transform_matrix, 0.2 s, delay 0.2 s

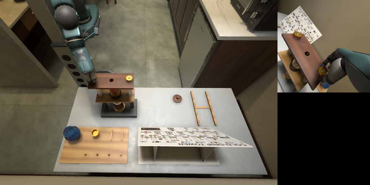R 231 -521 322, 0 -1 -100, 29 -96 1, 10, tips 3 28 124, 18 62 125, 7 45 69. Base. Camera 425 -889 787, 1 53 -85, 100 -2 -1
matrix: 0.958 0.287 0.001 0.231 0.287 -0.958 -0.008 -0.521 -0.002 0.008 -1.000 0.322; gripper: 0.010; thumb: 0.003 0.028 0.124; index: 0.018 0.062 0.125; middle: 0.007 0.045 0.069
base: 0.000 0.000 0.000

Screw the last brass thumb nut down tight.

matrix: 0.960 0.281 0.001 0.228 0.281 -0.960 -0.007 -0.521 -0.001 0.007 -1.000 0.323; gripper: 0.018; thumb: 0.009 0.025 0.124; index: 0.021 0.069 0.125; middle: 0.007 0.044 0.069
